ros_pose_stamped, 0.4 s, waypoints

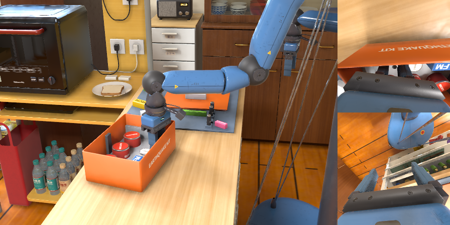R 145 -218 120, 0 0 -100, 0 100 0, 94. L 435 481 43, 0 0 -100, 19 98 0, 25. Base. Camera -119 1525 707, 40 -82 -42, -90 -43 -3
right_pose: {position: {x: 0.1449, y: -0.2176, z: 0.1203}, orientation: {x: 0.000, y: 1.000, z: -0.002, w: 0.000}}
right_gripper: {position: 0.0940}
left_pose: {position: {x: 0.4350, y: 0.4808, z: 0.0433}, orientation: {x: 0.096, y: 0.995, z: -0.002, w: 0.000}}
left_gripper: {position: 0.0252}
base: {forward: 0.0000, left: 0.0000, turn_left: 0.000}

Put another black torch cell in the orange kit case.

right_pose: {position: {x: 0.1450, y: -0.2176, z: 0.1202}, orientation: {x: 0.000, y: 1.000, z: -0.002, w: 0.000}}
left_pose: {position: {x: 0.4346, y: 0.4757, z: 0.1310}, orientation: {x: 0.095, y: 0.995, z: -0.003, w: 0.000}}
left_gripper: {position: 0.0282}
base: {forward: 0.0001, left: 0.0000, turn_left: 0.000}
